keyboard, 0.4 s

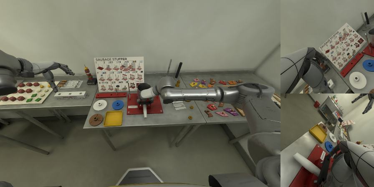R 34 545 434, -3 97 24, -100 -3 1, 60, tips 10 -1 134, 17 101 136, 7 49 68, -11 47 60. L -405 322 399, 4 98 17, -20 17 -96, 104, tips 9 10 133, 25 -112 135, 6 -113 135, -11 -113 131. Base. Head -3 46. Camera 636, 0 72 69, 100 0 0

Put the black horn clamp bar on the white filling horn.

R> d1 f7 s1 x15
